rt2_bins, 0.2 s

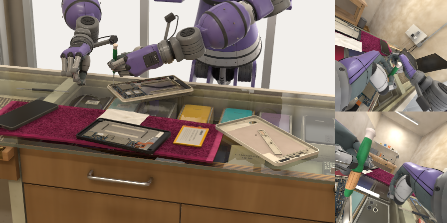R 690 -307 31, 55 16 -82, 83 -5 55, 0, tips 17 40 106, 19 53 108, 7 44 71, -10 41 63. L 602 -240 79, -34 -89 -30, -94 31 15, 2, tips 18 -34 106, 19 -57 107, 6 -45 65, -10 -43 57. Camera 1964 187 538, -90 -18 -39, -20 98 2

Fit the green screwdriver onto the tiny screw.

0 128 128 128 128 128 128 255 128 128 128 128 128 128 128 128 128 128 128 128 128 127 127 128 128 128 255 128 128 128 128 128 128 128 128 128 128 128 128
